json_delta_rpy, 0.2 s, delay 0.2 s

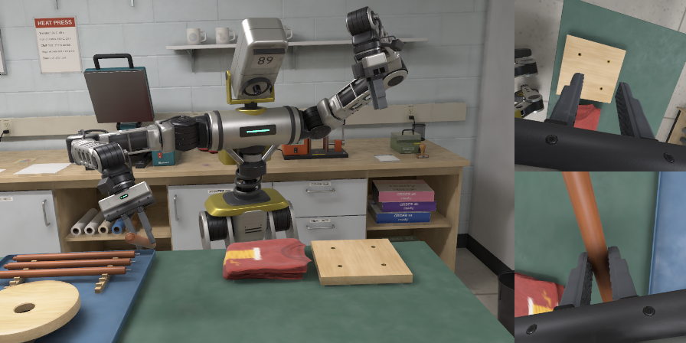R 492 -381 155, 46 28 -84, -1 -95 -32, 19. L 440 226 414, 18 18 -97, 96 -25 13, 36. Base. Camera 1479 -404 553, -93 27 -25, 29 96 -3

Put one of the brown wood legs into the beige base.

{"right": {"position": {"x": 8.0, "y": 32.3, "z": 8.9}, "rotation": {"roll": 0.0, "pitch": -4.6, "yaw": 10.8}, "grip": 0.00}}
